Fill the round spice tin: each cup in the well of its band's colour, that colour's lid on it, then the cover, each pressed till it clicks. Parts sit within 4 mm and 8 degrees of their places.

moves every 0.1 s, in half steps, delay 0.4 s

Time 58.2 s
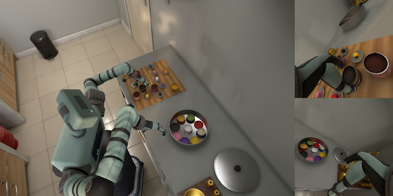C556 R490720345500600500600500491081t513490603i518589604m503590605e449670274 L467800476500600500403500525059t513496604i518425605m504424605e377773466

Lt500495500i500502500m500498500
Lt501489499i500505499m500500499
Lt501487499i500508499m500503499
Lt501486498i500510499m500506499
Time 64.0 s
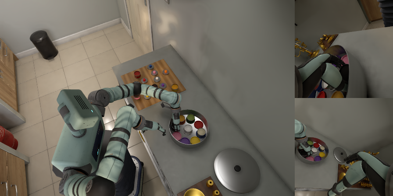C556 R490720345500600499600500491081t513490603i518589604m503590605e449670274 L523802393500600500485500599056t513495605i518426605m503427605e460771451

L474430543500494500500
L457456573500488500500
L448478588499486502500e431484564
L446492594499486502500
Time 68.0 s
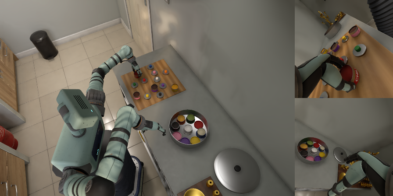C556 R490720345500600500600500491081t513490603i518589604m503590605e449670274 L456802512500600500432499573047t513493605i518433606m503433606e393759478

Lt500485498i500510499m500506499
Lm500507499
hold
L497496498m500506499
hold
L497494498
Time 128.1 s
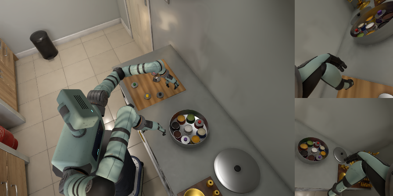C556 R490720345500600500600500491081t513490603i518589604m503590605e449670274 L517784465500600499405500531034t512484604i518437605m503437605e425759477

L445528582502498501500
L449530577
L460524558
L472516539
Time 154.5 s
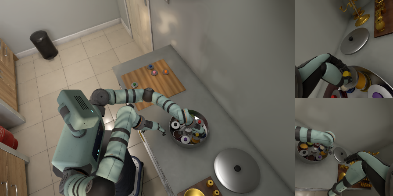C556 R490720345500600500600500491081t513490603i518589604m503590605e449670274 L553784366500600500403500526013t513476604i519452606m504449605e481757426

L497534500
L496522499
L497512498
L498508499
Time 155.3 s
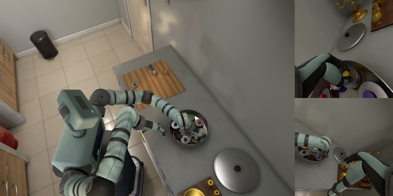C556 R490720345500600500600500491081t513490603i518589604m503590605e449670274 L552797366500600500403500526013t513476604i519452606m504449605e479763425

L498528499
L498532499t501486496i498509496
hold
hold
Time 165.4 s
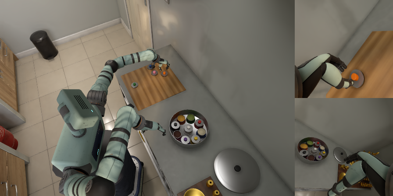C556 R490720345500600500600500491081t513490603i518589604m503590605e449670274 L511794512500600500403500476034t513484605i518437605m503437606e419746482

L497524498t500496500i500504500m500504500
L497512498t500498500i500504500
Lt500499501m500504501
Lt500498500i500504500m500504500
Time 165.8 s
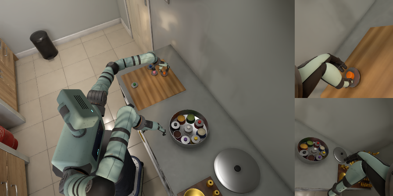C556 R490720345500600499600500491081t513490603i518589604m503590605e449670274 L511803512500600500403500476026t513478604i517440605m503439605e420751481

L498496499t500497500i500504500m500505500
Lt500497500i500504500m500505500
Lt500501500i500504500m500505500
Lt500498499i500501499m500500499
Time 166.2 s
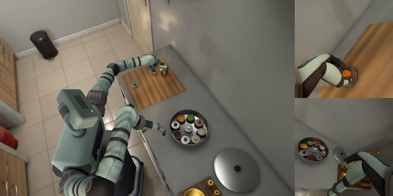C556 R490720345500600499600500491081t513490603i518589604m503590605e449670274 L511805512500600500403500476019t513476604i517444605m503444605e421752480

Lt500492498i500503499m501501499
Lt501485496i500505498m501502499
Li500506498m500503499
Lt501492498i500505499
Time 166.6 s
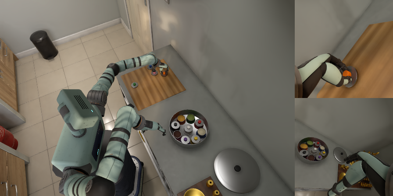C556 R490720345500600499600500491081t513490603i518589604m503590605e449670274 L511805512500600500403500476016t513476604i518447605m503447605e421752480

Lm500504498
hold
hold
L497478498
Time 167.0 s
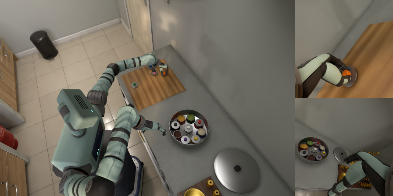C556 R490720345500600499600500491081t513490603i518589604m503590605e449670274 L511805512500600500403500476014t513473604i518447605m503446605e421752480

L498456496
L498432489
L501414478500498500500
L507418450500492500500
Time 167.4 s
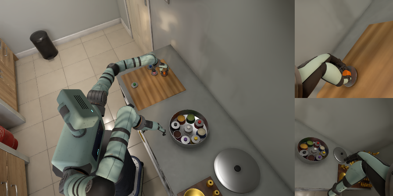C556 R490720345500600499600500491081t513490603i518589604m503590605e449670274 L511803512500600500403500476014t514473604i518447605m503447605e420751480

L511436424500488500500
L516462407500486500500t500490497i499506498e504458501
L519482400500484500500t500489497i499507498m500505499
L519492395500484500500t500488496i499508497
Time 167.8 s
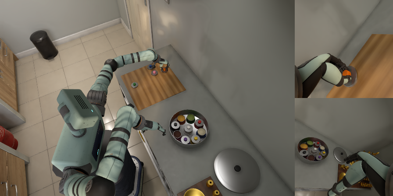C556 R490720345500600499600500491081t513490603i518589604m503590605e449670274 L512788506500600500404500473014t514473604i518447605m503447605e418740483

L518496397497484500500
L518496397497484500500t501488496
L517496396498484499500m501505498
L517496396498484499500
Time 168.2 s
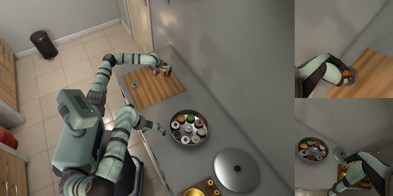C556 R490720345500600499600500491081t513490603i518589604m503590605e449670274 L517783482500600501408500460013t513473604i517448605m503447605e421731482

L519498395498484499500
L521496394498484499500
L521496394497484500500
L519496395500484500500
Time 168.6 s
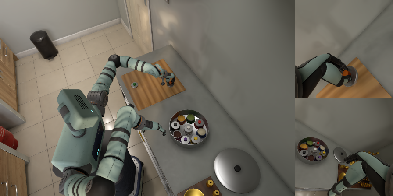C556 R490720345500600499600500491081t513490603i518589604m503590605e449670274 L521783462500600501413500451013t513473604i517448605m503447605e432736480

L517496396500484500500
L518496397498484499500
L518496397498484499500
L517496399500486500500
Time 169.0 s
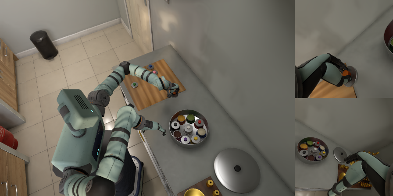C556 R490720345500600499600500491081t513490603i518589604m503590605e449670274 L526784439500600500420500440013t513473604i517448605m503447605e449746471

L517496406500486500500
L513496425500488500500e550506435
L506496448500492500500e533506452
L502496474
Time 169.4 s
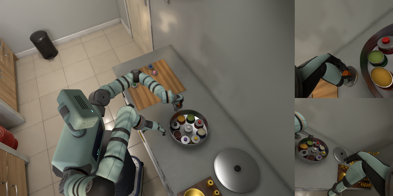C556 R490720345500600499600500491081t513490603i518589604m503590605e449670274 L532784414500600500429500430013t513473604i517448605m503447605e466750457

Lt501490497i500506499
Lt500492498i500505499
hold
hold
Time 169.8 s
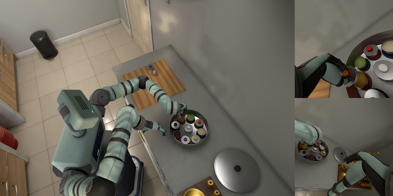C556 R490720345500600500600500491081t513490603i518589604m503590605e449670274 L534784404500600500432500426013t513473604i517448605m503447605e474751447

Lm500504498
L497504498
L497518498
L498532499
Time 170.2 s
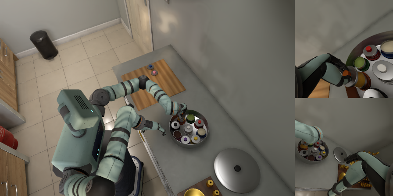C556 R490720345500600499600500491081t513490603i518589604m503590605e449670274 L534784404500600500432500427014t513474604i518448605m503447605e474751447

L497544500
L497542498
L497528498
L498516499501498498500
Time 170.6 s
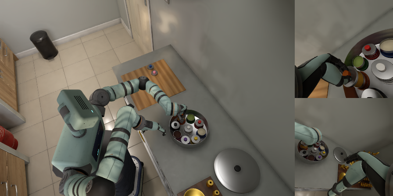C556 R490720345500600500600500491081t513490603i518589604m503590605e449670274 L534788404500600500432500427014t513474604i518448605m503447605e473754446

L498510499
L497508498
L497508498
L497510498
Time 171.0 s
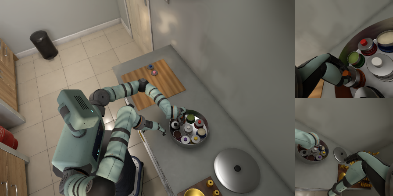C556 R490720345500600499600500491081t513490603i518589604m503590605e449670274 L534796404500600500433500426014t513474604i518448605m503447605e472758446

L497518498t501490497
L497524500t501489496i499506498m500505498
L497528500t501487496i499508498
L497532500m501505499
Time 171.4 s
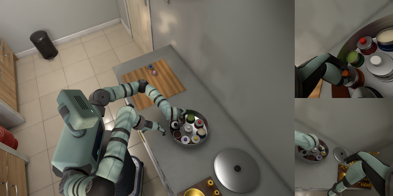C556 R490720345500600500600500491081t513490603i518589604m503590605e449670274 L534798404501600500433501426014t513474604i518448605m503447605e471759445

Lt501488497
hold
hold
L497522500499500504500t501491498i500506498m500504499
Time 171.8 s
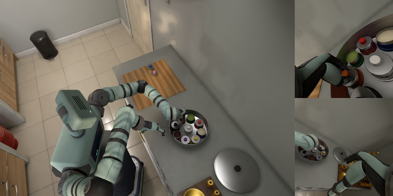C556 R489720345500600500600500491081t513490603i518589604m503590605e449670274 L534798404502600500433502426014t513473604i517447605m503447605e471760445

L497514500t500497500i500502500m500501500
L497508500t500501500i500499500m500499500
L497502500t500501500i500498500m500498500
L497500500t500502500i500497500m500498500
L496498499t500503500i500496500m500497500
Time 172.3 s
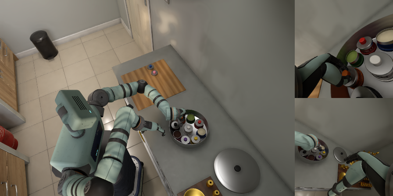C556 R490720345500600500600500491081t513490603i518589604m503590605e449670274 L534798404501600500433501426014t513473604i518448605m503447605e471759445

L496496499t500505500i500494500m500495500
L496492499t500505500m500496500
L497478498t500504500i500496501m500498500
L496460502t500503500i500497500m500498500
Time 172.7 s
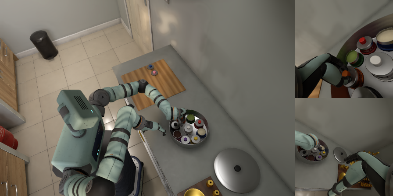C556 R490720345500600500600500491081t513490603i518589604m503590605e449670274 L534798404500600500433500426018t513475604i518446605m503444605e471759446

L490440517500496500500t500504500i500496500m500496500
L483432537500490500500i500497500
L473450564500484500500
L466474587500480500500
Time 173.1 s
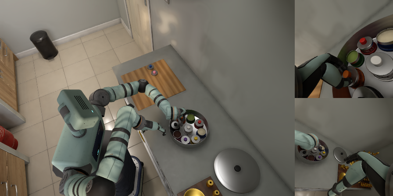C556 R490720345500600499600500491081t513490603i518589604m503590605e449670274 L534794405500600500433500426027t513480604i518440605m503441605e472757446

L462490596502478501500t500501501e452480559
L460496599502476501500e447484555
L461496598500476500500
L461496598502478501500
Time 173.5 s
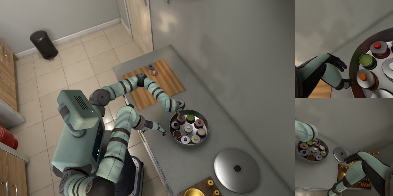C556 R490720345500600500600500491081t513490603i518589604m503590605e449670274 L529784415501600500440500420033t512483604i518437605m503437605e467747457

L461498598502478501500
L462498596500476500500
L461496598500476500500
L461498598502476501500e446468527
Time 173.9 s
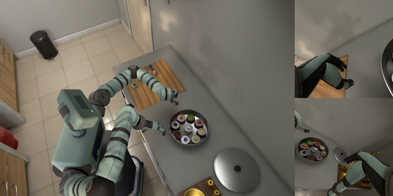C556 R490720345500600500600500491081t513490603i518589604m503590605e449670274 L521783438501600500455500411034t512484605i518437605m503437605e453742469

L461498598502476501500e450468521
L460496595502478501500
L459496597502478501500
L461496598500476500500
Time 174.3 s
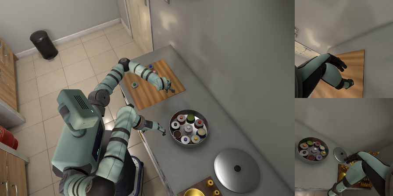C556 R490720345500600500600500491081t513490603i518589604m503590605e449670274 L512783460501600500471500404034t512484605i518437605m503437605e440733477

L461496598500476500500
L459498597503478500500
L459502597503478500500
L462508596500476500500
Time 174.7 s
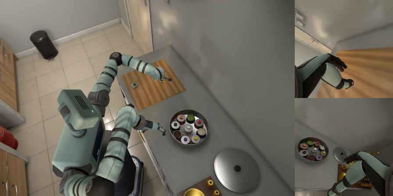C556 R490720345500600500600500491081t513490603i518589604m503590605e449670274 L504784482500600500489500401034t512484605i518437605m503437605e429722480

L460516595500476500500
L462522593502478501500
L461526591502480501500
L464530583503480500500
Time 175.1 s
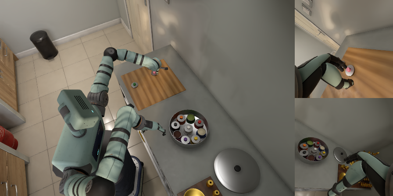C556 R490720345500600500600500491081t513490603i518589604m503590605e449670274 L495785504500600500506500400034t512484605i518437605m503437605e426715479

L471526563503484500500
L479518542500490500500
L489508519500494500500
hold
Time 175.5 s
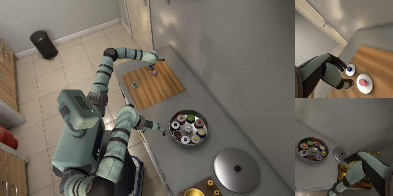C556 R490720345500600500600500491081t513490603i518589604m503590605e449670274 L486791528500600500525500403034t512484605i518437605m503437605e426720480

hold
hold
L497514498
L498532499t500497500i500502500m500502500
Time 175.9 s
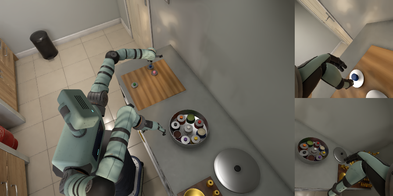C556 R490720345500600499600500491081t513490603i518589604m503590605e449670274 L484794534500600499530499405034t512484605i518437605m503437605e426725481

L498538499i500501500m501500500
L497538498t501493499i500504500m500502500
L498526496t500496500i500504500m500504500
L498512496t500496500i500505500
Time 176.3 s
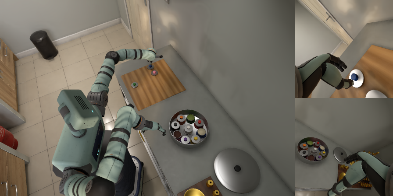C556 R490720345500600500600500491081t513490603i518589604m503590605e449670274 L484797534500600500530500405034t512484605i518437605m503437605e427728481

Lt500497500i500505500m500504500
Lt500496500i500505500m500504500
L498496499t500496500i500505500m500504500
Lt500496500i500505500m500504500
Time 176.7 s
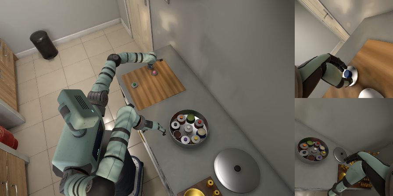C556 R490720345500600499600500491081t513490603i518589604m503590605e449670274 L484804533500600500530500405025t513478604i518441605m503440605e427732481

Lt500501500i500500499m500504500
Lm500504501
Li500499500m500504501
Lt500495499i500502500m500500499
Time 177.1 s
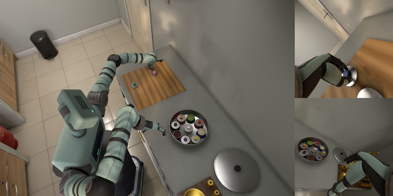C556 R490720345500600499600500491081t513490603i518589604m503590605e449670274 L484805534500600500530500405017t513475605i518446606m503445605e427733481

Lt501489497i500505499m500500498
hold
Lt500493498m500502499
Lt500493498i499505498m500503499
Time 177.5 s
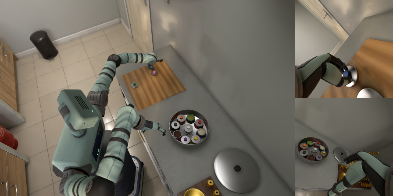C556 R490720345500600499600500491081t513490603i518589604m503590605e449670274 L484805534500600500530500405017t513477605i518446605m503448606e427733481

Lt500492498i499506498m501504499
hold
hold
L497478498t501491498m500503499
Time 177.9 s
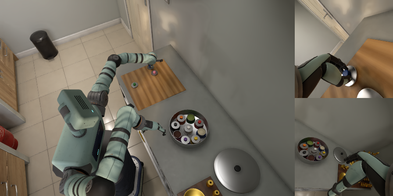C556 R490720345500600499600500491081t513490603i518589604m503590605e449670274 L484805534500600500530500405015t513474604i518447605m503447605e427733481

L498454496
L501428488500502500500
L508412476500506500500
L521418451500512500500t501490497i500507498
